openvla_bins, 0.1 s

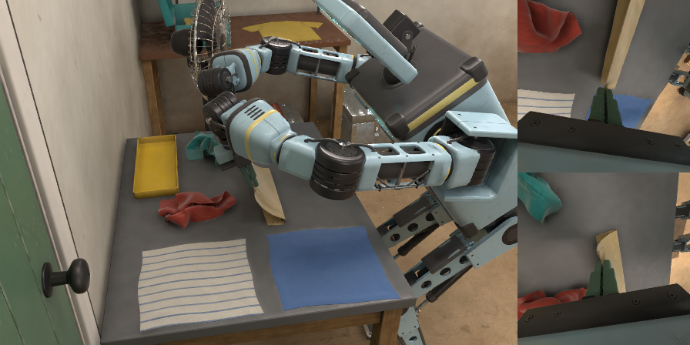R -44 -75 1399, 33 77 55, 93 -37 -4, 2. L -16 24 1237, 32 78 54, 93 -36 -3, 2. Base. Camera 1554, -2 -85 -53

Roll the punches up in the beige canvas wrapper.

123 133 130 129 129 127 7 123 133 130 128 129 126 7 128 128 128
